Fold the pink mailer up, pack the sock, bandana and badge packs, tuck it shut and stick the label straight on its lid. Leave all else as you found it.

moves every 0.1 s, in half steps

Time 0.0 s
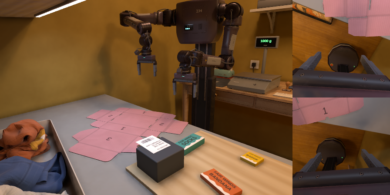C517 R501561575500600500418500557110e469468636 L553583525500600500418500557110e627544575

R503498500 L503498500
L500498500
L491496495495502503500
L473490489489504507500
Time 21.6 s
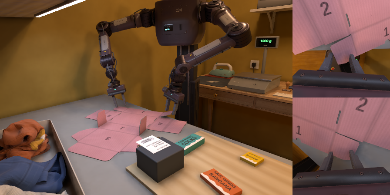C517 R459603555521597491402522503045e432486615 L530603519481597512440478577045e609503490

R547432476495500493500 L460438522504498508500
R550450476493502492489e498486496 L456452523503500510489
R551470474493502489500 L450470524504498511500
R551486472493502487496 L447486524506498512495
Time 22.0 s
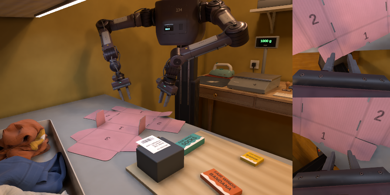C517 R469594549528595486404528503030e431482616 L520594524473595515440472575030e605502490

R550504473494502488500 L451504523506498512500e478514505
R546516475495502491500 L458516520504498511500e477516507
R543528478 L463528521502500507500e468522511
R539534483 L467536519e462524516
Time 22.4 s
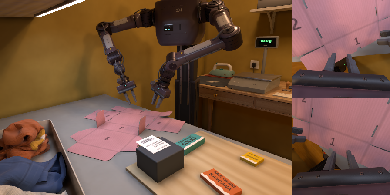C517 R479599544533593484406534503030e432487611 L510599529467593517442466574030e599506492

R531536487 L472538516e466522517
R519536492 L483534512e476518514
R512528497 L492528507e485514509
R508520499 L498520503
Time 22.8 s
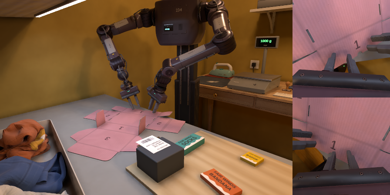C517 R483606542533593484406534503030e434492605 L506606531467593517442466574030e594510495

R504510498 L502510501
R504494501 L502496501
R507456498 L498456503
R508420493500500500515 L493420502500500500515
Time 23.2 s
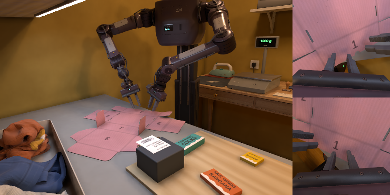C517 R484603542533593483406534503030e434491606 L505603531467593517442466574030e594510494

R494418485500502503500e488458508 L494418485498498499500e496462479
R474434474501504506500 L497432462497494498500
R448462459502506507500 L499460430495492493500
R429486448503510510500 L504486408493490492500
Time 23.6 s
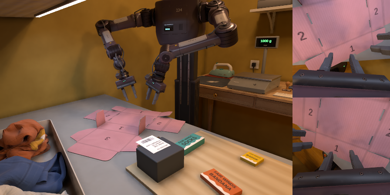C517 R475589534528594483405530507045e432484606 L504589520469594512437470572045e594502490

R416498451504512511500 L513498400495488491500
R411502464506512512535e505490468 L529502406494488488535e506476489
R408508493508510512500e502490478 L551508420494490488500e516478490
R408514519511508512500e502494488 L573516438496492486500
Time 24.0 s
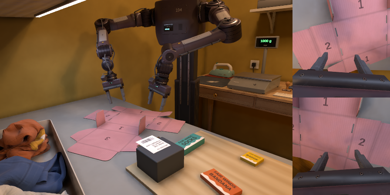C517 R454590529519597486404521517079e433482601 L512590500477597507429479567080e597497488

R410518536511506512500 L586520446498494483500
R411520541511506512500 L587520449498494483500
R411522541511506512500 L588522450498494483500
R414524537511506512500 L583526454500494484500
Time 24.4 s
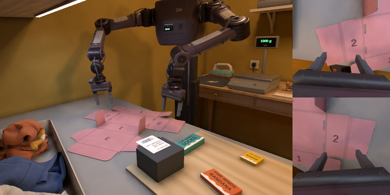C517 R434595537510599494403511523080e433482602 L531595488490599505424489564080e605496487

R438540530511506509500 L564542464499494489500
R462554518506504505500e512524466 L540556478498496493500
R483538509 L520538491e488510503
L506510499
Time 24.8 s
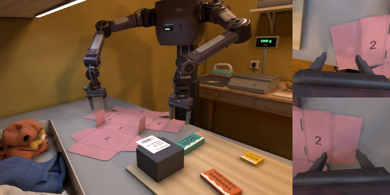C517 R426604540507600498404507525080e434485598 L539604484494600504422493562080e607498488

L502498501500500500500
R505498504
hold
R500498500 L498498503
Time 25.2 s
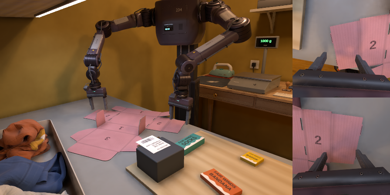C517 R426604541507600498404507525080e434485598 L539604484495600504422493562080e607497488

R487498497500496500500 L493498515500496500500
R475502496500492500500 L487502526500492500500
R481520498 L491520521
R494536501 L498536506
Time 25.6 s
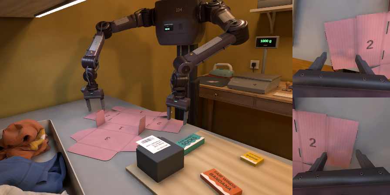C517 R422607540507600498403508522080e435487595 L537607488495600504420493560080e605500489

R507526498 L498528503
R514506496 L493508505
R514500496499498502500 L491500505
R510498497 L492498507
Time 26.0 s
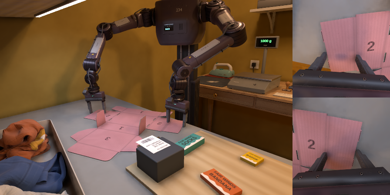C517 R423609539506600498403506522080e436489594 L536610488495600504420494559080e603502490

R507488498 L493490505
R507474498 L493476505
R514460496498500496500 L491460505502500504500
R521450493498500493500 L485448509502500507500
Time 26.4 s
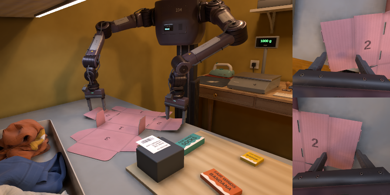C517 R424604539507600498403507522081e435487596 L535604488495600504419493559081e604500489

R530444488496498492500 L476444514503500510500
R538446484492498491500 L467446519503502512500e502480491
R547450479492498491500 L457450522503502512500
R542460482495500491500 L461460520501500511500
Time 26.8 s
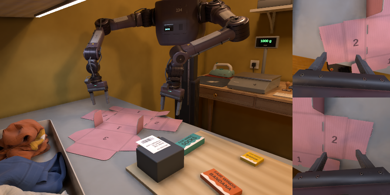C517 R431594536511599494403512521080e433482601 L528594492488599505420487559080e605496487

R506488499e500494497 L498488503
R468516518e502502494 L538518484502500501500
R452528525500500503500 L556530478501500498500
R453534524 L553534476500500497500
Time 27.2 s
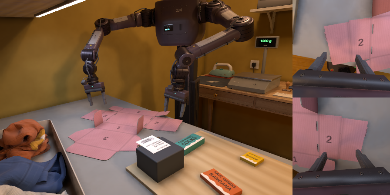C517 R425596539513599494403514522080e433482602 L534597489486599506420486559080e610496488

R473550514 L533552488
R493564505 L510566497
R502544501 L502544501
R502512501
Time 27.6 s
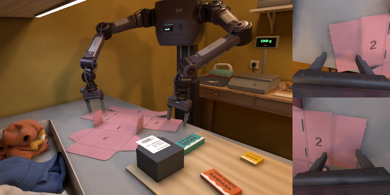C517 R422607539513599494403514521080e435488598 L536607488487599506420486559080e610501490

L503498502
L503498502
hold
hold
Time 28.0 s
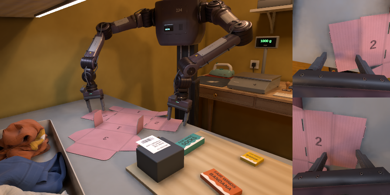C517 R422607540513599493403514522080e435488598 L536607488487599506420486559080e610501490

R484510500505496507500 L490508510498498493500e463504498
R470518502510494513500 L481518518497496485500
R483512499508496509500 L483514515
R501504498 L488504508
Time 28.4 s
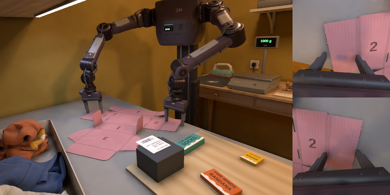C517 R418609539507600499402507519080e437490593 L533610490495600504419493558080e602502490

R510504497 L489500507500500500500
R512500497 L489498507
R511492499 L496490505
R508480499 L499476504
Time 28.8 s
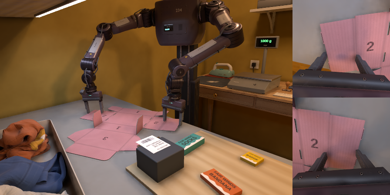C517 R420608539507600499402507519080e437490593 L531608491495600504419493558080e600503490

R510462500 L498462503500500503500
R514448498498500496500e490472510 L492450507502500504500
R522446495495500493500e490468512 L485446509502500507500
R530448491493500492500 L474448513503500510500
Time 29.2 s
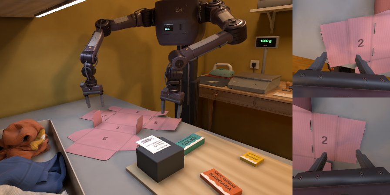C517 R423598538510599496402510519080e434483597 L528598493490599505419489558080e603499488

R541452484493500492500 L463454517501500511500
R541460484493502492500 L463462517501498508500
R507488498 L498490503
R466518517500500500500 L537518486
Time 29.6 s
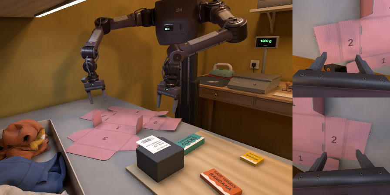C517 R426593536514599493403515519080e433480601 L525593494486599505419485557080e603497488

R451530523502498501500 L556532478e536498500
R454532522503500502500 L553536478500500500500
R475552516 L533552488
R493564505 L511564499
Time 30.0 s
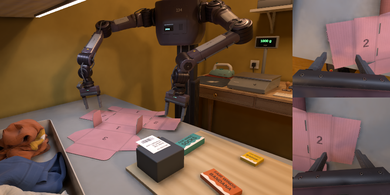C517 R418603540513599495403514519080e434485598 L533603491486599506419485557080e610499489

R502542501 L502544501498502499500
R502512501
L502498501500500500500
R503496502
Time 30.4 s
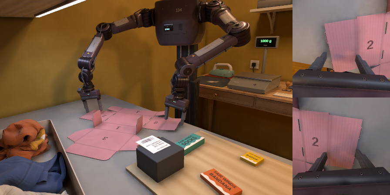C517 R418607540513599494403514520080e436489596 L533607491487599505419486557080e608501490

R502498501 L502500501
R494508498505498507500 L498508503499498492500
R488516498508496512500 L495516506497498485500
R497512498505498509500 L492512507
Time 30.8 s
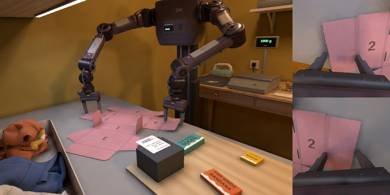C517 R416609539508600498402508518080e437490593 L532609491494600504418492557080e602503490

R508504499502500504500 L492504507498500496500
R514498498 L492500507500500500500
R511496499 L493498505
R508488499 L498490503
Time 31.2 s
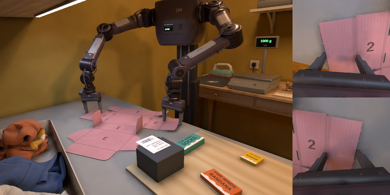C517 R417609539506600499402506519080e437490592 L531610492495600504418494556080e600504490

R508476499 L496476505
R512460497500498497500e493474499 L492460504
R518448494498498496500 L487450507503500505500
R527446488495500493500 L478446511503500510500e505478491
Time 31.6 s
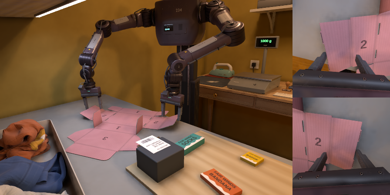C517 R419600538507600498402508519080e435485595 L529601493493600505418492556080e601501489

R536446487493500489500 L470446515501500511500
R548450482493500489500 L459450519501500511500
R548460482493498489500 L458460520501502511500
R512488497495498493500 L492488507
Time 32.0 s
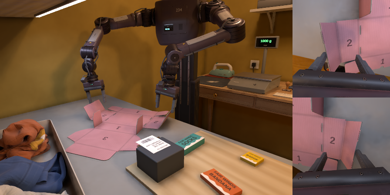C517 R427591535513599493403515518080e433480600 L522592496486599505419486556080e601498488

R472518513 L533518488
R453530524502500501500 L555532480
R454532522 L553534478501500498500
R473550514502500501500 L533550488
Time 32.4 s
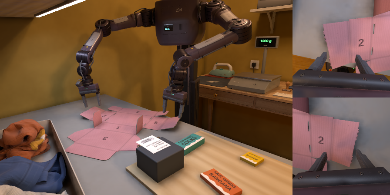C517 R417599539513599494403514518080e434483599 L532599491487599505418486556080e608499489

R493562505 L511564499e484522508
R503542500 L502544501
R502512501 L500512500
hold
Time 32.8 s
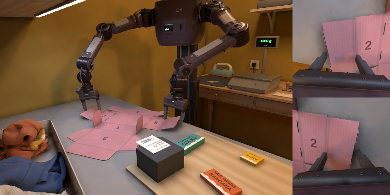C517 R416607539513599495403514518080e436489595 L532607491487599506418486556080e607502490

R503496502
hold
R504496498
R514490496 L493502502
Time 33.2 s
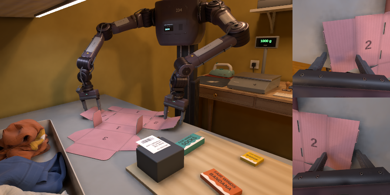C517 R417606539513599494403514518080e436489595 L532607491487599505418486556080e607502490

R523480493498500499500 L484496508499500502500
R529462492495500496500e490478510 L474466513499500507500
R533448491492500491484e488472518 L466434517500498513484
R542446485492500488500e491476518 L458432520502498514500
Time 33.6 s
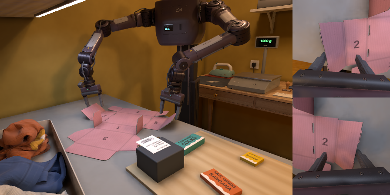C517 R422598537517598490403518518080e434484599 L526598494481598505419482555080e607500489

R542458482493502489476 L462454516501498511476
R525492484500510497500 L475490506503490502500
R509522489509520505500 L488520498505480491500
R501534493513524506500 L498536496506476487500
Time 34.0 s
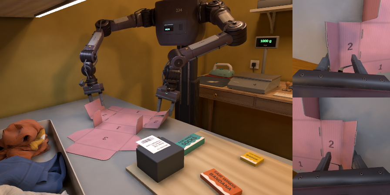C517 R426597534516598491406518529056e434484599 L521598495483598505413482546056e603501489

R501538496514524508479 L499538494504478485479
R504544498512514514500 L501544498498486483500
R507548501509504517500 L499546504494496482500
R507532501 L502530504494500488500
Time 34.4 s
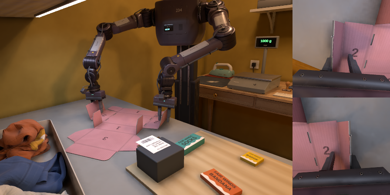C517 R426607533506600498408506538036e437489592 L520607494494600503408494539036e593505492

R504510501502500504500 L502510501
hold
R503498502502500501464 L502498501500500500464
hold
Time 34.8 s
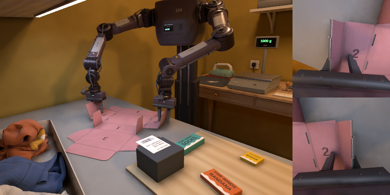C517 R426607533505600498408505539036e438490591 L520608494495600502408495538036e591506492

hold
hold
L504500501
hold
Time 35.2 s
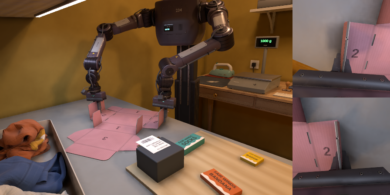C517 R427607533505600498408506538004e438490591 L520608494495600502408494539003e591506492

hold
hold
R499496504 L506496499
R503478502 L503480500e494486495
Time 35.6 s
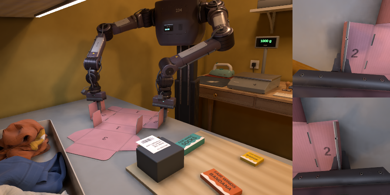C517 R427607533505600498408506539003e438490591 L520607494495600503408494539002e591506492

R507458501 L499462502
R517446495 L487448507
R532444489 L473444514
R545448482e497474498 L457446519
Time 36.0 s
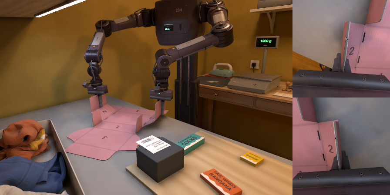C517 R431596531504600498408505539002e435485594 L516596496496600502408495539002e589502491

R552456480498498499500e499480492 L453456521
R556468478e503488487 L448466523
R555476480 L450476524
R536486487 L466486517
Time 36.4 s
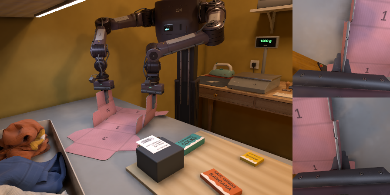C517 R441590527504600498408505539002e435481592 L505590500496600502408496539002e580500492

R517494495 L487494507
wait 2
R504498501
hold
R500500503500498500540 L504500501500498503540
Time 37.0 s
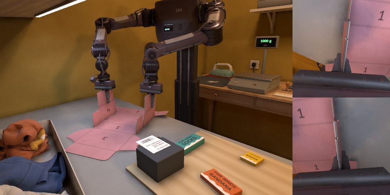C517 R442589526504600498408505539002e435481592 L505590501496600502408495539002e578500493

R481506511500498500540 L523506493500498503540
R458512520500500500540 L545512482500500500540
R446512526498500499540 L558512475500500500540e547496486
R446502526498498499540 L560502476499498502540
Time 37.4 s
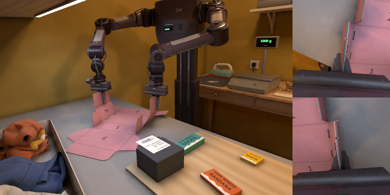C517 R434592530505600498408505539011e435482594 L512592497495600502408495539011e586500491

R461466520500500500539 L545468485500498500539
R481430511 L526432493
R488414506 L518414494500500500500e513442477
R495420509499494502497e493462518 L512420494500504500534e504422475
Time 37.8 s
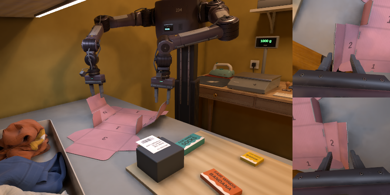C517 R428580533505600498408505539050e432476600 L519580494495600502408495538050e594492486

R540452514496468502500e494472521 L491450485502526501500e484444488
R585486519492440504500e496488525 L470482476505550504500e466472498
R603502521490428503500e496496517 L461496472505560504500
R607504519490428503500 L461496472505562504500
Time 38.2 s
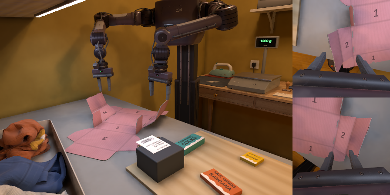C517 R442574536504600494400505501042e431472607 L514573490494600506424492565084e589483485

R612506520489428504500 L461498472505562504500e444474509
R613506521489430504500 L461498472502562504500e436466513
R616510521491438505500 L461502472495562503500e437476518
R619518518493446509500 L463512473489560501500e434490524
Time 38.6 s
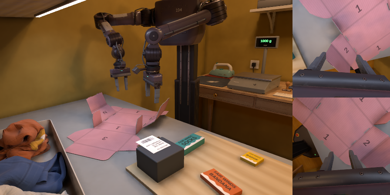C517 R467576541505599489414499450042e431473606 L505574483496599509464490593084e576478487

R618524512496458512500 L464520471482558501500e438496527
R619526508496466512500 L463526470473556502500
R617526507494468513500 L464530471470554502500
R616526508496468515500 L467532474469552501500
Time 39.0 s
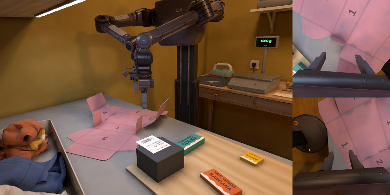C517 R493582543499599485433489427042e437479587 L496580476496600493506507600084e564477493

R618526510496468515500e574540382 L469530478470546502500
R613530509497470513500e587544391 L475534483476538504500
R593544508500476510500e581550421 L484550488483526502500
R567554505503484505500e560546453 L492560494490514500500
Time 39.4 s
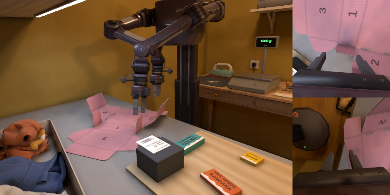C517 R516590545493598483452482414042e455489564 L490589472491597477535524591084e558481497

R535536505502490501500 L496538502496506502500
R509512505500496500500 L500512503
hold
hold
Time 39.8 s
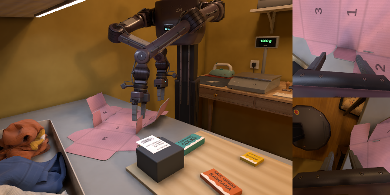C517 R520595545493598484456482412042e459493562 L489594472490597476537526589084e557485499

hold
hold
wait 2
R502498501 L503496502
hold
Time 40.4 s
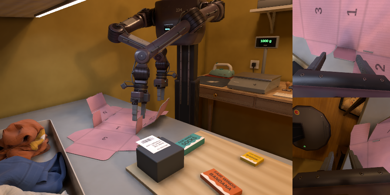C517 R520595545493598484456482412042e459493562 L489594472490597476537526589084e558484499

hold
hold
R455488508502518491528 L505456517503494500496
R408476513507534482500 L507416539507486501500
